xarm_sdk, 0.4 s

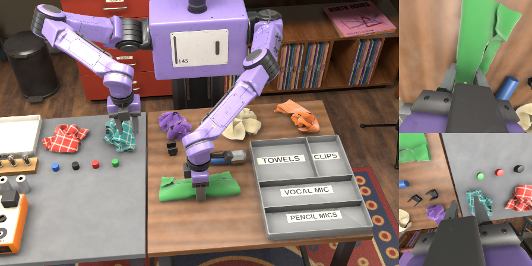R 420 -249 133, 1 0 -100, 1 -100 0, 39. L 590 -39 17, 0 0 -100, -100 0 0, 43. Base. Camera 1461 -80 1177, -69 4 -72, 8 100 -2
right.set_servo_cartesian([420.2, -249.2, 132.7, -180.0, -0.3, 0.6])
right.set_gripper_position(353)
left.set_servo_cartesian([590.4, -39.3, 16.8, 180.0, 0.2, -90.1])
left.set_gripper_position(388)
base.move(0.0, 0.0, 0.0)

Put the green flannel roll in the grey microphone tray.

right.set_servo_cartesian([420.3, -249.2, 132.6, -180.0, -0.3, 0.6])
left.set_servo_cartesian([590.3, -38.3, 26.9, 180.1, -0.1, -90.1])
left.set_gripper_position(363)
base.move(0.1, 0.0, 0.0)
